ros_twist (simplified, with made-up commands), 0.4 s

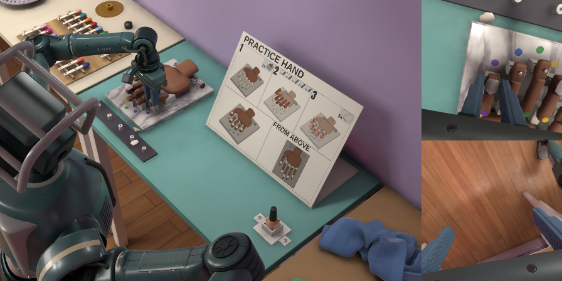R 58 -589 950, 0 0 -100, 0 100 0, 110. L 396 404 845, -1 0 -100, -26 96 1, 21. Base. Camera 32 -912 2045, 27 65 -72, 91 -41 -3

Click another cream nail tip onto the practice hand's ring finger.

right_twist: {linear: {x: 0.000, y: 0.000, z: 0.000}, angular: {x: 0.00, y: 0.00, z: 0.00}}
right_gripper: {position: 0.110}
left_twist: {linear: {x: -0.043, y: -0.045, z: 0.052}, angular: {x: 0.00, y: 0.00, z: -0.01}}
left_gripper: {position: 0.017}
cmd_vel: {linear: {x: 0.000, y: 0.000}, angular: {z: 0.000}}
